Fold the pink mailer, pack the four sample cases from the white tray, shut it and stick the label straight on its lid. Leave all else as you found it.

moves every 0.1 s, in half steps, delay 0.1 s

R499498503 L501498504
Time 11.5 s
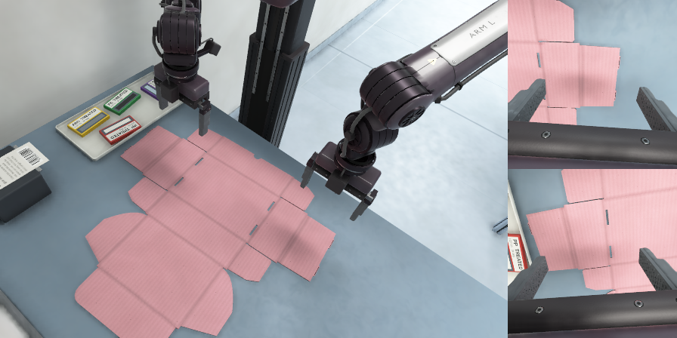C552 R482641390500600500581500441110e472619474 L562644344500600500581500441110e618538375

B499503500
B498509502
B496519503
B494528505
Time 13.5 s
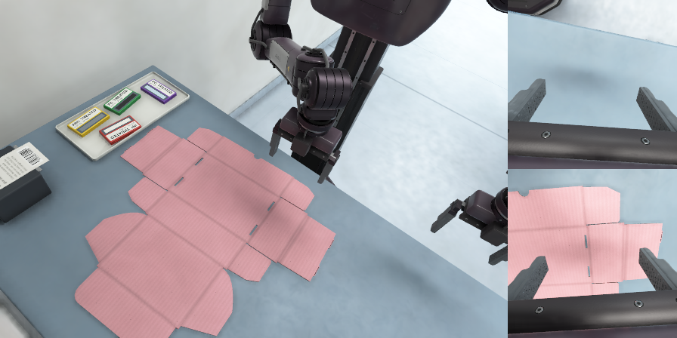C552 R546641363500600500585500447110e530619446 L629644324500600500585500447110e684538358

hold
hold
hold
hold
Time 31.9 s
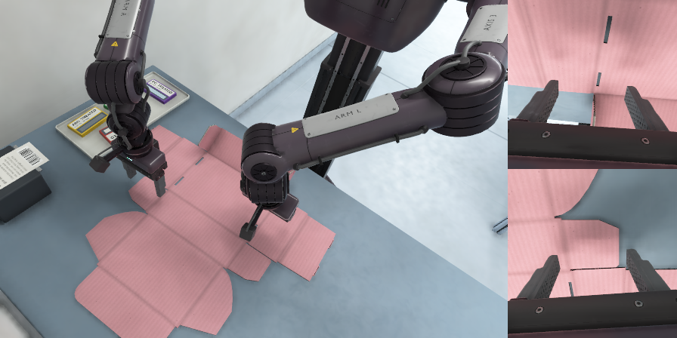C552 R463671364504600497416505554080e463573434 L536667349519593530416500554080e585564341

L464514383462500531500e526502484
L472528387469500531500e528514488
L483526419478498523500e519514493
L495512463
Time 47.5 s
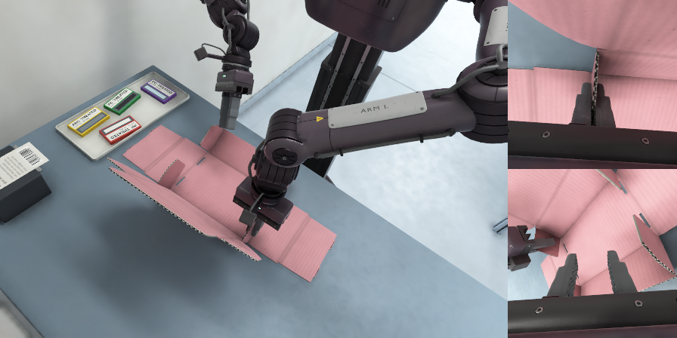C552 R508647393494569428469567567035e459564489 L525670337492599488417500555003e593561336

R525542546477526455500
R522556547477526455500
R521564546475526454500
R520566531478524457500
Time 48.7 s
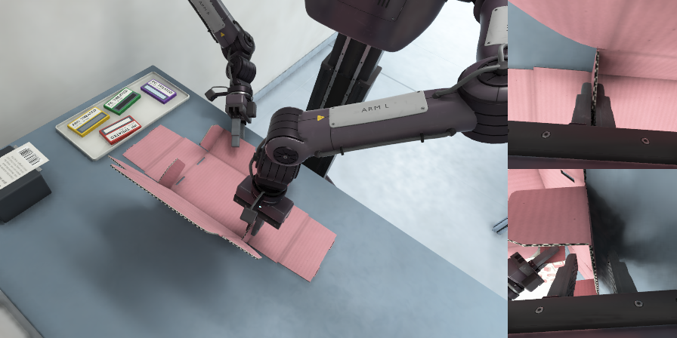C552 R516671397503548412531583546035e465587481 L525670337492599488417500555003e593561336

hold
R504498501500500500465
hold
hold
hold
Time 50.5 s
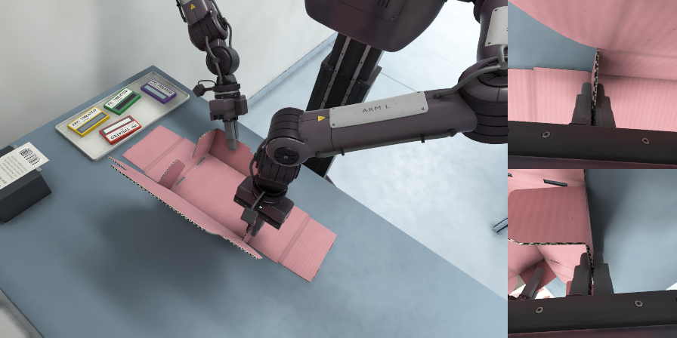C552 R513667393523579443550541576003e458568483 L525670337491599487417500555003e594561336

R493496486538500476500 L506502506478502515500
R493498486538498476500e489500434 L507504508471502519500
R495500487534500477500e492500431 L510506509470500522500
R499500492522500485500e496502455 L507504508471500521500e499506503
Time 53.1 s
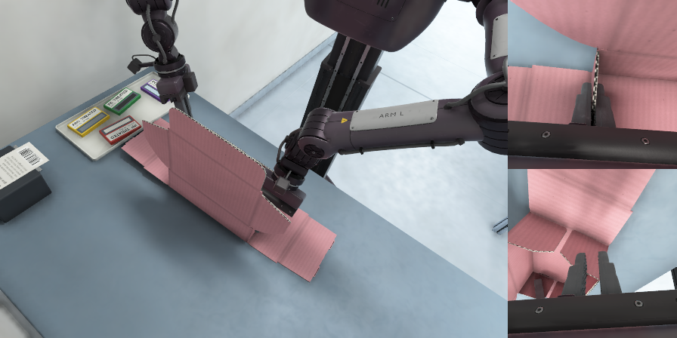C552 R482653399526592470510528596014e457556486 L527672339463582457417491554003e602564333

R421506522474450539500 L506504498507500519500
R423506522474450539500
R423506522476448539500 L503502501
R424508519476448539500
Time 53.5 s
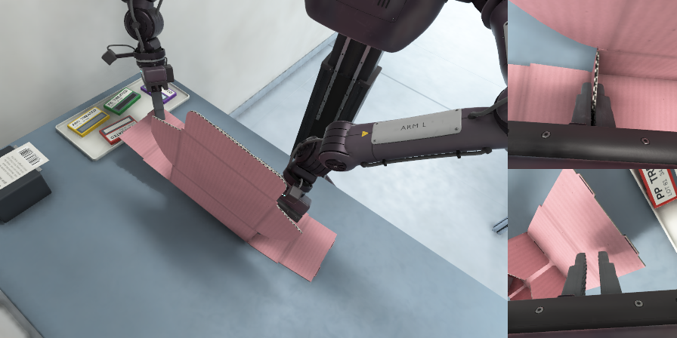C552 R464655403513591460463542583014e461554496 L528672339455581462418480553003e608563331

R429516511475450537500
R450544492481462528500
R477566477487476517500
R499552475493488509500
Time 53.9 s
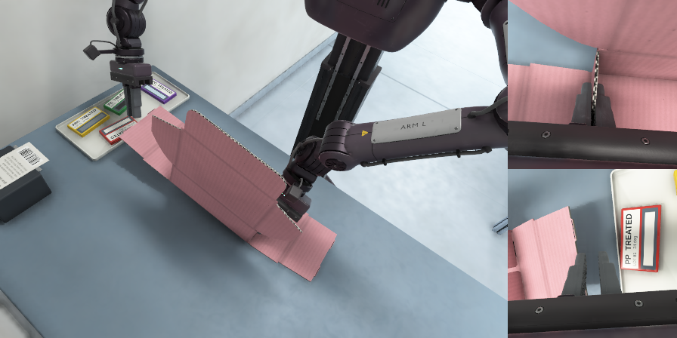C552 R448660405506585448427539556014e462554498 L528672339455581461418480554003e608563331

R515520484
R519488489
R517470494 Le503510501
R514468493 L501502502496500501500
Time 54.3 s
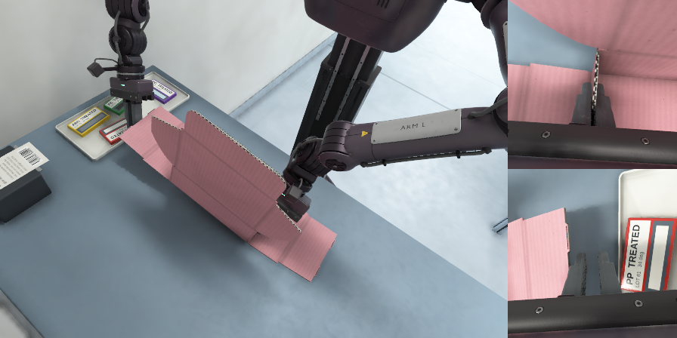C552 R449666401506584446423538551013e460557494 L528672339455581462418480553003e608563331

R516472490 L501502502493500498500e497516503
R516476492 L499504503492500495500e491518505
R519476489 L499504503491500493500
R522476485 L499504503488500491500
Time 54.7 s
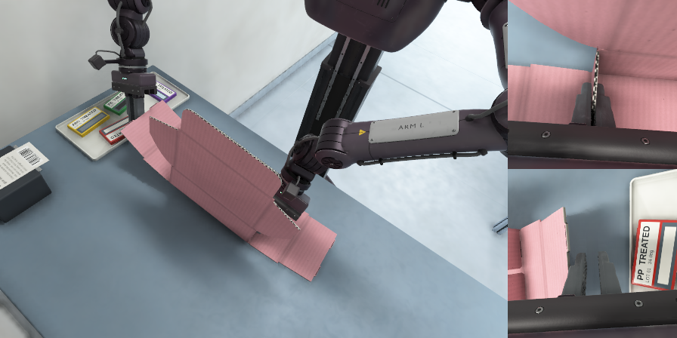C552 R452660400506584446423538551013e461555496 L528672339458581460417484554003e608566332

R526478484 L497502503488502490500
R534482481 L497502503488502490500
R537484478 L499502503488500490500
R524488485 L501502502490500495500
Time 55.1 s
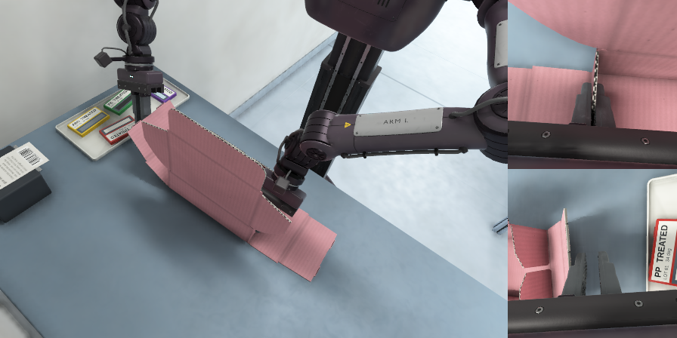C552 R457656396506584446423538551013e461555496 L527672340466582455417496555003e604569334

hold
hold
hold
R512486493499500498531
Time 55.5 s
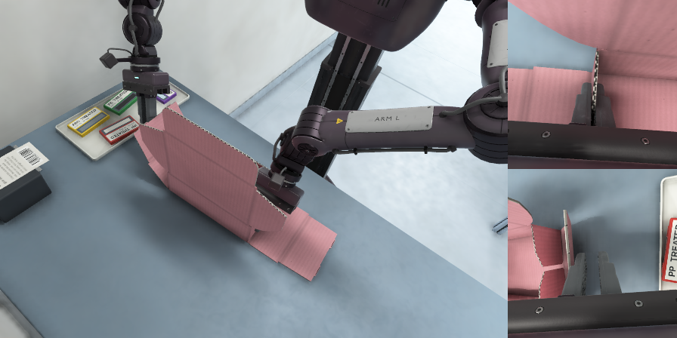C552 R460654394506584446423538551013e461555495 L527672340469582453416500555003e602570335

R523472487495500493500
R535468479492500490500
R545474471491500486500
R553480466489500483500 L502504499
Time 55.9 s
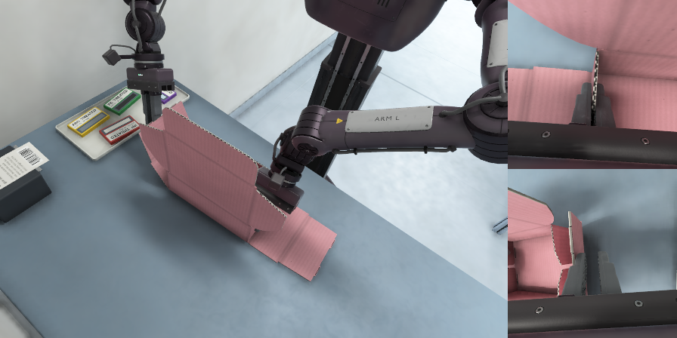C552 R465649390511581442425545549015e461554496 L527672340469582452416500555003e602570335

R555486465489500481500
R550494467487500481500
R542502474488500483500
R534518481491500486500
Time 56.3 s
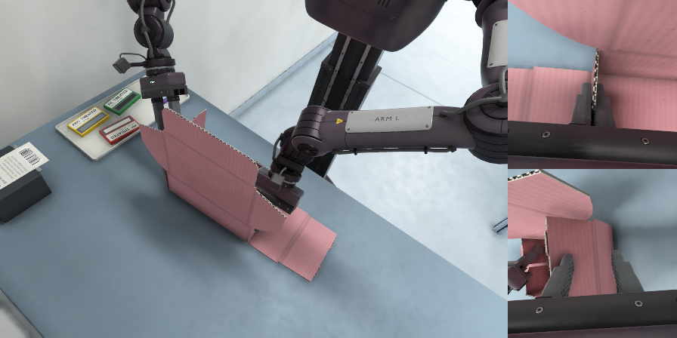C552 R476647383521573435433559545044e460556493 L527672340469582453416500555003e602570335

R526532484495500491500e488514466
R524536485497500497500
R524532485
R529530487505500509500
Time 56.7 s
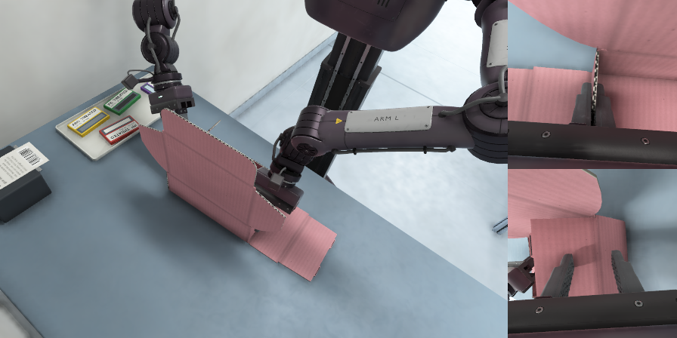C552 R482653379526569432436565542045e458559487 L527672340469582453416500555003e602570335

R529528487512500517500
R524522489517500524500
R516516492521498529500
R509518497522498530500
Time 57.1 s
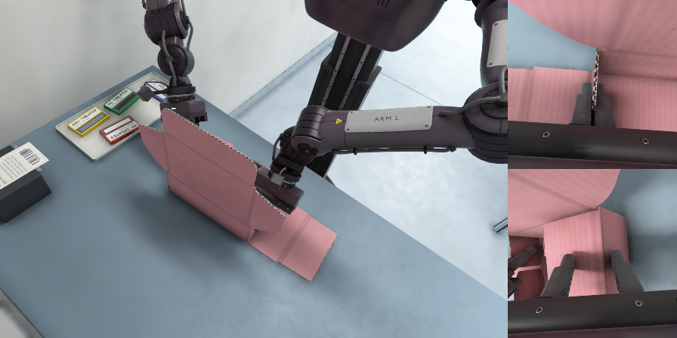C552 R486659376516577439429552547045e456562480 L527672340469582453416500555003e602570335

R508522499522500530500e493510439
R508526499522500532500e492510431
R506526500522498532500
R504530501519500529500 L500502500
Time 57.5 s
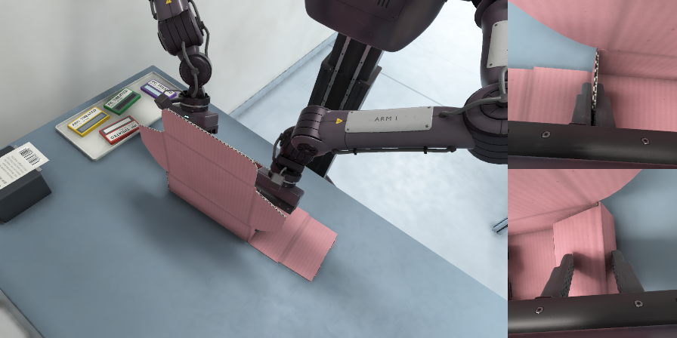C552 R487663376496588452419525553045e455564468 L527672340469582453416500555003e602570335

R503534501518500525500
R499534503516500522500
R495530504512500517500
R484524510506500511500
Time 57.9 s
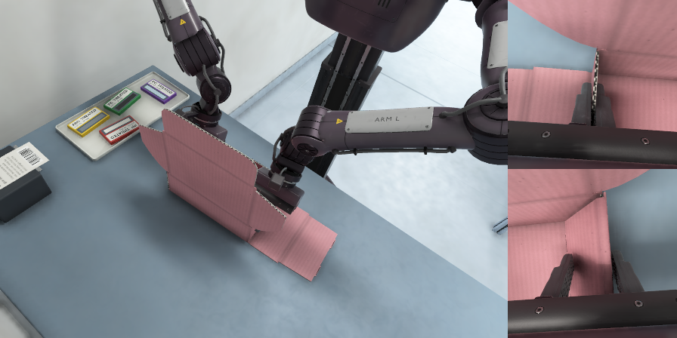C552 R487669376480591463417504555045e456568454 L527672340469582453416500555003e602570335

R478516515
R483508511
hold
hold
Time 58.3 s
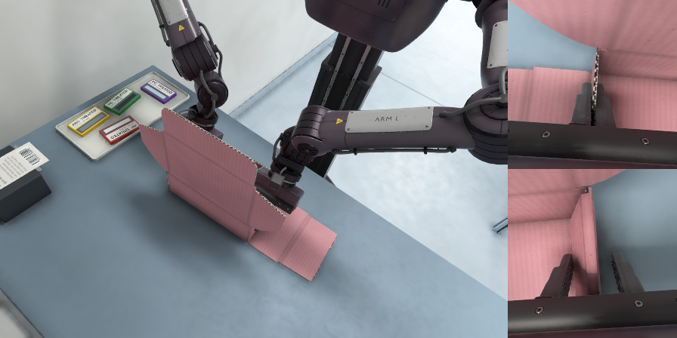C552 R484673378477591464417501555045e457569454 L527672340469582453417500555003e602570335

hold
R498498501501500502460
R498498501501500502460
R500498500500500500460
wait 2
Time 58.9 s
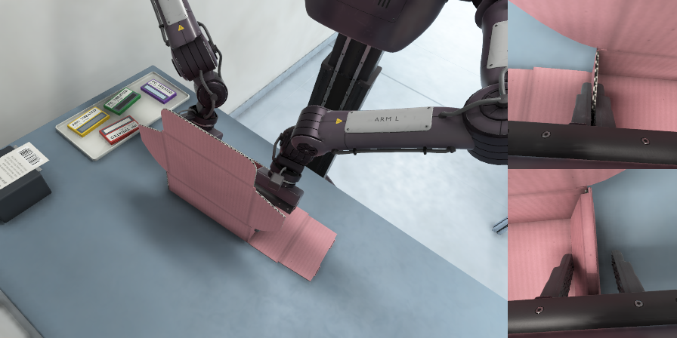C552 R484673378478591465416501555045e456569454 L527672340469582453417500555003e601570335

R497500503501500504468
hold
hold
hold
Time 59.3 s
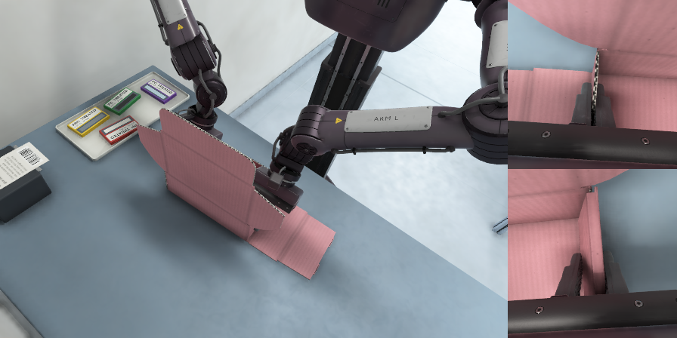C552 R484672377478591464416502555022e456569454 L527672340468582453417500556003e601570335

hold
hold
hold
hold
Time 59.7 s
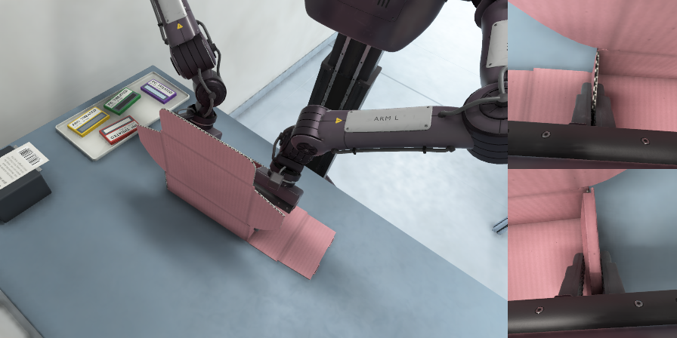C552 R484672377478590463416502555018e456569455 L527672340468582453417500556003e601570335

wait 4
R501500502
R501498502
R503496501
R504494501
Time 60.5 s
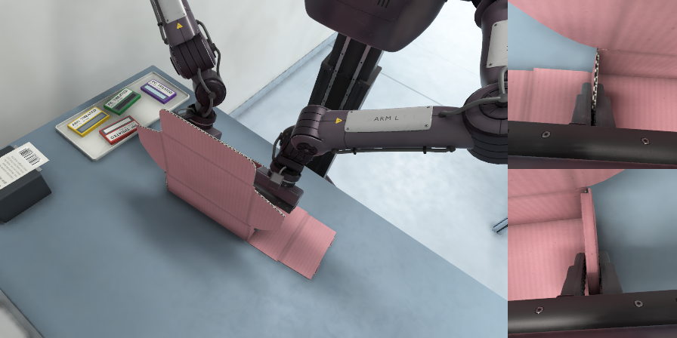C552 R483672378478591464416501555012e456569455 L527672340469583453417500555003e602570335

hold
hold
hold
R506506500499500498500
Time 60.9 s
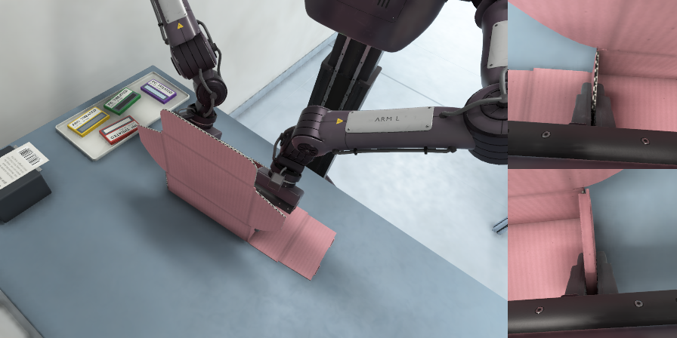C552 R483672378477591465416500555009e456569454 L527672340468582453417499555003e602570335

R506516500
R506520500
R506526500
R504528501
